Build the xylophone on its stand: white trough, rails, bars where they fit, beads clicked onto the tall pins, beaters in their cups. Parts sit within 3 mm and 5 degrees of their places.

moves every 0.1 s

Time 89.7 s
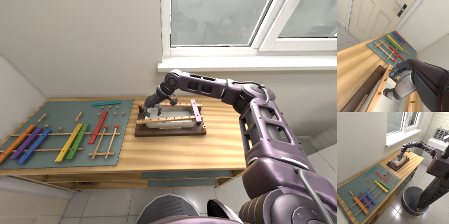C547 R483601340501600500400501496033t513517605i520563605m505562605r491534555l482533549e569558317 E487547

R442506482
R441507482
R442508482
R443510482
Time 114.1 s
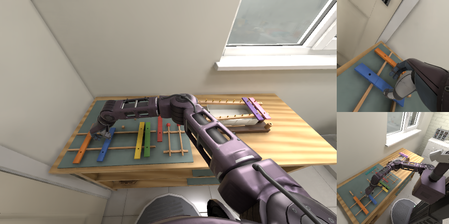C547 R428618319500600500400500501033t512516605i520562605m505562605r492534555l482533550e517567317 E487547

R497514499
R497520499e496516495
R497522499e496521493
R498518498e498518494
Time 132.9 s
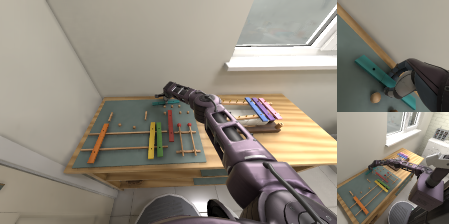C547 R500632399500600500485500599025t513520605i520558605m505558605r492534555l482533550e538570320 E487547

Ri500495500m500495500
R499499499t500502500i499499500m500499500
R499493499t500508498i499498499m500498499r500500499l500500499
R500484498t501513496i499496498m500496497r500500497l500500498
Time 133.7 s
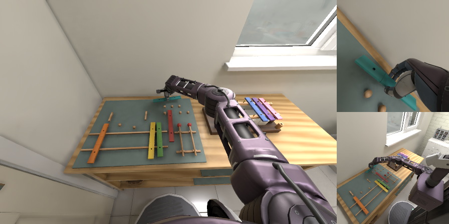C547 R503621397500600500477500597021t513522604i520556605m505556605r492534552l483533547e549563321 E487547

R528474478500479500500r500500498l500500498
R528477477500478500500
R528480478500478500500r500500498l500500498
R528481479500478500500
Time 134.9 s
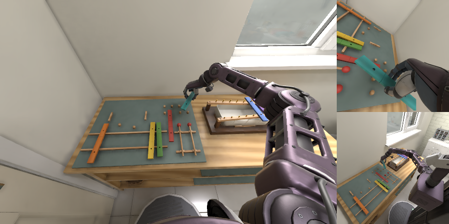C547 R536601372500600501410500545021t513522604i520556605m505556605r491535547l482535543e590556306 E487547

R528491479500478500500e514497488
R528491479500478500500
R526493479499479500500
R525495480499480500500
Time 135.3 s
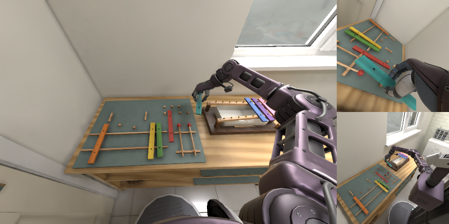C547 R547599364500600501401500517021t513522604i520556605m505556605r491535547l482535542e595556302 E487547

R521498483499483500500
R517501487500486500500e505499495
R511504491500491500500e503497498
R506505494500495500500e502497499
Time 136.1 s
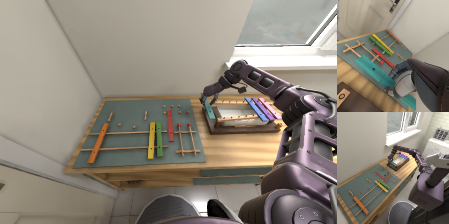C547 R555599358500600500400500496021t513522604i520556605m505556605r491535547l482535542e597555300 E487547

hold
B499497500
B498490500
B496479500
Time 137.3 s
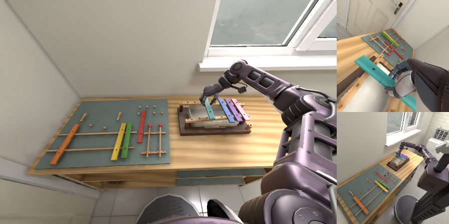C547 R554600359500600500400500496021t513522604i520556605m505556605r491535547l482535542e594555299 E487547

B491455500
B493464501
B495474501
B497486500
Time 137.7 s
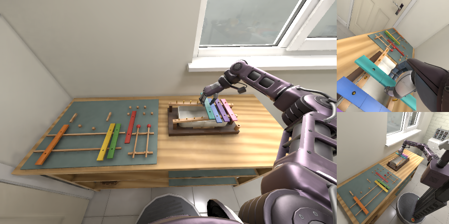C547 R554600359500600500400500496021t513522604i520556605m505556605r491535547l482535542e595555299 E487547

hold
hold
hold
hold
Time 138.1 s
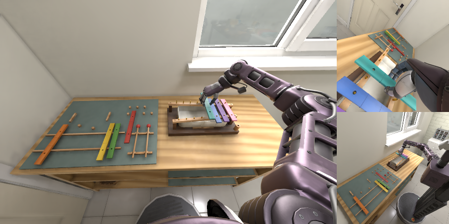C547 R555599359500600500400500496021t513522604i520556605m505556605r491535547l482535542e597555299 E487547

hold
hold
hold
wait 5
Rt500514496i500494498m499494498r500501500
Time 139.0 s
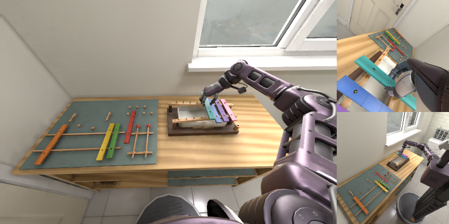C547 R555599359500600500400500496021t513522604i520556605m505556605r491535547l482535542e597555299 E487547

R500501499501500500500
R501506499502500499500
R502510499503500499500
R502513499504499498500
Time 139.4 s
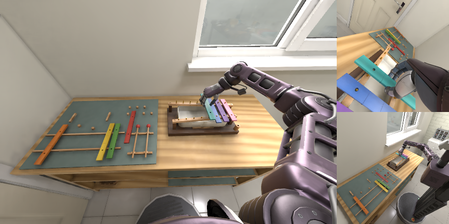C547 R555602359501600503400501496021t512522604i521556605m505556605r491536547l482535542e598556299 E487547

R501513499
R500510499
R499506499
R499502499
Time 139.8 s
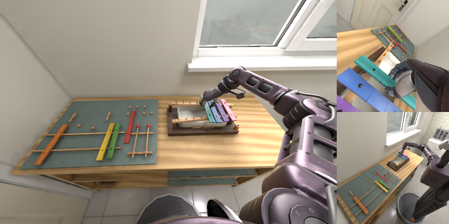C547 R556606359502600505400502495021t512522604i521556605m505556605r491536547l482535542e598557298 E487547

hold
hold
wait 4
R499501499
R499503499499500500500t502514496
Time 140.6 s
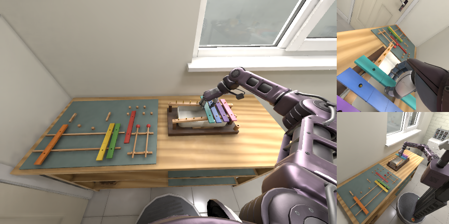C547 R556607359502600505400502495021t512522604i521556605m505556605r491536547l482535542e598557298 E487547

R499505500497500500500
R499506500496500500500
R499506500
R499504499498500499500
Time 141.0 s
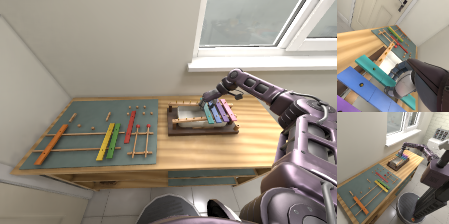C547 R556609359502600501400502495021t513522604i521556605m505556605r491536547l482535542e597558299 E487547

R499502499
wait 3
Rt501510497i499495499m500495498
R498500499t500504500i500498500m500498500
R497499499t500499500i500501500m500501500
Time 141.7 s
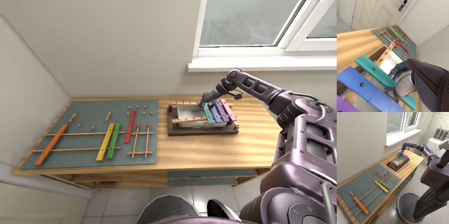C547 R556609359502600500400502495022t513521604i521556605m505556605r491536547l482535542e596558300 E487547

R497498499t500497500i500503500m500504500
R497493499t500497500i500505500m500505500
R496487499i500503500
R488483496t500499500
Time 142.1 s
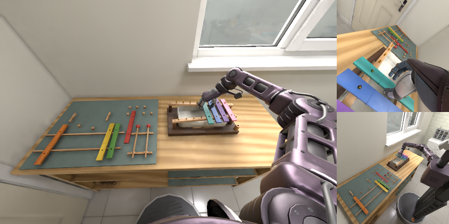C547 R555607359503600500400503495030t513517605i521560605m505560605r491536547l482535542e596558300 E487547

R476483493i500501500m500501500r500499503l500499503
R461487488500500501500
R450492485i499501500r500498506l501498505e495495505
R445497484r500500503l500500503
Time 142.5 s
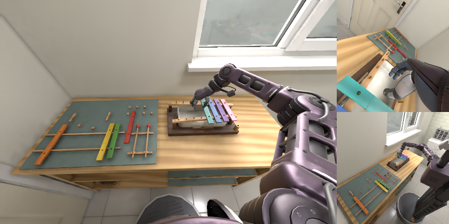C547 R541602355502600500400502495031t513517605i520561605m505561605r491535550l482534546e595556301 E487547

R444499484500499500500r500500503
R443502483i500501500r500500502l500500501
R443502483500499501500l500500501
R443503483r500500502e477501517
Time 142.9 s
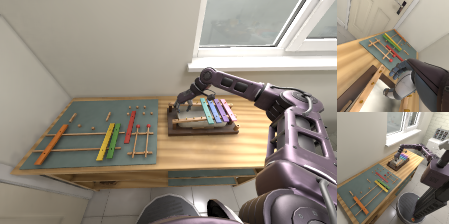C547 R520603349502600500400502494032t513517605i520562605m505561605r491534554l481534548e589556307 E487547

R443504483l500500501e474498518
R443505483500499501500r500500501e471500518
R444506483r500499501e468501518
R443506483e466500517
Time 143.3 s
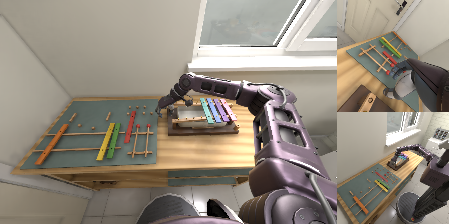C547 R498605343502600500400501493032t513517605i520562605m505561605r491534555l481534549e577556314 E487547

R444507484m501500500
R444507483
R444508483501499501500l501499501
R444509483
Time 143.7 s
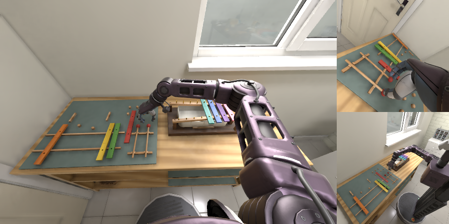C547 R476607336501600500400501492032t513517605i520562605m506561605r491534556l481534549e561556320 E487547

R444510483e452504508
R445511484e451503505
R446511484500499501500e450504502
R449512485
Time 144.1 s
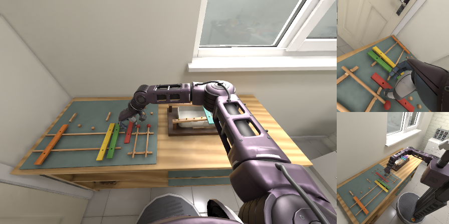C547 R455612330501600500400501491032t513517605i520562605m506561605r491534556l482533550e542558322 E487547

R454512486
R462512488
R470512491
R481511494
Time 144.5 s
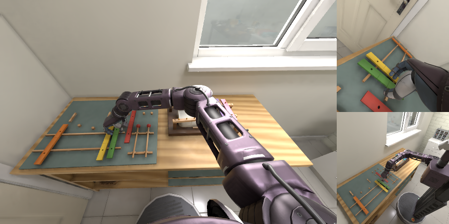C547 R439617326501600500400501491032t513517605i520562605m506561605r491534556l482533550e527562320 E487547

R489508496
R496505498
hold
hold
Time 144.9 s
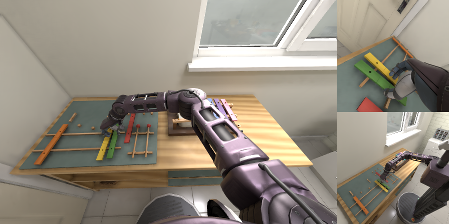C547 R436619325500600500400500491032t513517605i520562605m506561605r491534556l482533550e524564319 E487547

hold
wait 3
R497507499t500504499m500499499
R494514499t500508499i500497500m499496499r500500498l500500499
R493520499t500503500i500499500m500499500r500500499l501500500
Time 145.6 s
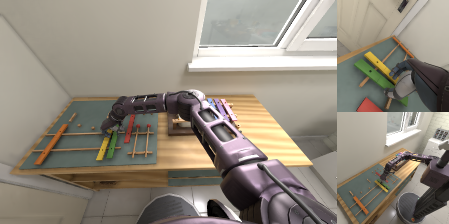C547 R435622325500600500400500491028t513520604i520561605m505560605r491534555l482533550e522565319 E487547

R495520499t500506499i500497500m500497500l500500499
R500516499501500501500t500496501i500500501m500501501r500500501l500500501
R503511499
R505506499i500501500
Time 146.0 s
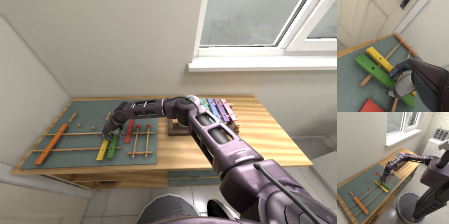C547 R435628325499600501400499491027t513520605i520560606m505559605r492534555l482533550e522570318 E487547

R506505499t500498500m500501500
R505506500
Ri500499500m500500501
hold
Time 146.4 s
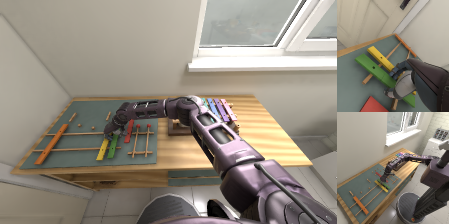C547 R436628326498600501400498491030t513519605i520561606m505561604r492534556l482533550e523570318 E487547

Ri500498500
hold
R502501500
R502495500i500498499m500499502e500491502
R501486500
R500478499500500499500
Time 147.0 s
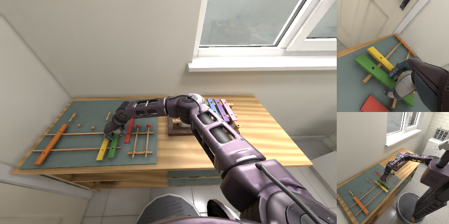C547 R436626325499600501400499491028t513519605i520559605m505560606r492534556l482533550e523567319 E487547

R500477498i500501500m500500499
R500482499i500501501
R500490499
hold
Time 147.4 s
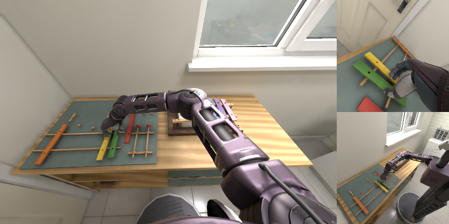C547 R436619325500600501400500491029t513519605i520560605m505560605r492534556l482533550e524564320 E487547

R500498499
hold
hold
R499500499
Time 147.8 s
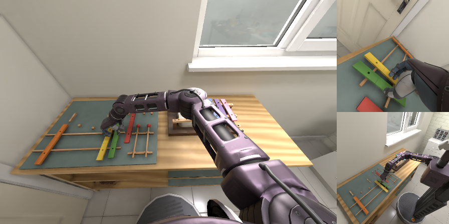C547 R436619325500600501400500491029t513519605i520560606m505560605r492534556l482533550e524563320 E487547

hold
hold
hold
R498505499
R497512498
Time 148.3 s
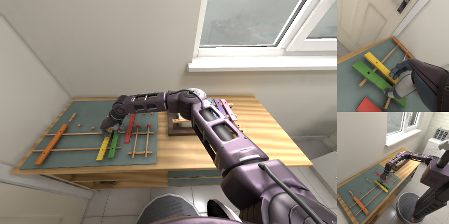C547 R436620325500600501400500491029t513519605i520560606m505560605r492534556l482533550e524564319 E487547

R496518498500499500500
R496519498
R497517499
R500514499
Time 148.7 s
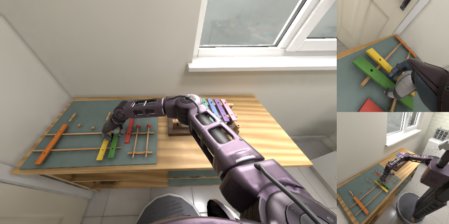C547 R435627325500600500401500490029t513519605i520560606m505560605r492534556l482533550e522569318 E487547

R503509500
R505505500500500500500
R505503500
R505502499
